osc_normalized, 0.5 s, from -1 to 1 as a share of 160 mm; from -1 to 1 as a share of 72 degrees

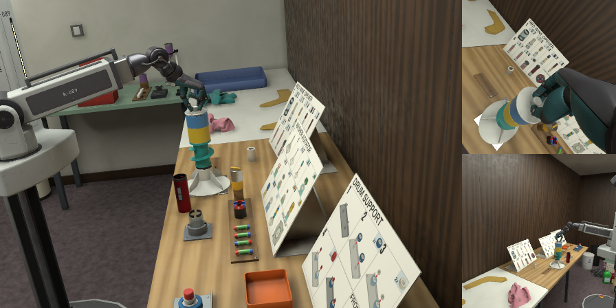R 477 440 1079, -1 2 -100, 76 65 0, 14, tips 14 33 122, 24 62 123, 6 62 123, -8 29 64, -17 31 57. Base. Camera 1227 -1079 1555, -36 86 -37, 93 34 -10

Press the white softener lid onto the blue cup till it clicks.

[-0.002, -0.002, -0.090, 0.000, 0.000, 0.000, 1.00, 0.000, 0.000, 0.000, 0.000, 0.000, 0.000, 0.000, 0.000, 0.000, 0.000, 0.000, 0.000, 0.000, 0.000, 0.000, 0.000, 0.000, 0.000]
